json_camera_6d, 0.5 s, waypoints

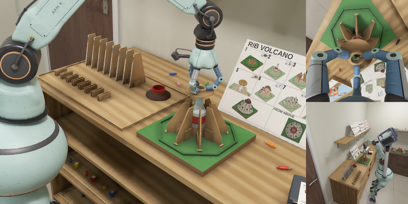R 156 -41 1251, -3 88 48, 55 -39 74, 34, tips 0 -26 132, 21 12 132, -21 12 132. Base. Camera 1567, 3 -87 -49
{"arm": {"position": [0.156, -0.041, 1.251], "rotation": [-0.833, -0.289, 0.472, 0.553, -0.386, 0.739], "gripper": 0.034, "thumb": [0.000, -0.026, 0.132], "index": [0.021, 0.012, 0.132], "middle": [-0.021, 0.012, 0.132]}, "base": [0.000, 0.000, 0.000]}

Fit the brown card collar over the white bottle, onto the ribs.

{"arm": {"position": [0.158, -0.037, 1.256], "rotation": [-0.824, -0.363, 0.435, 0.562, -0.431, 0.706], "gripper": 0.019, "thumb": [0.000, -0.021, 0.130], "index": [0.014, 0.008, 0.128], "middle": [-0.014, 0.008, 0.128]}, "base": [0.000, 0.000, 0.000]}
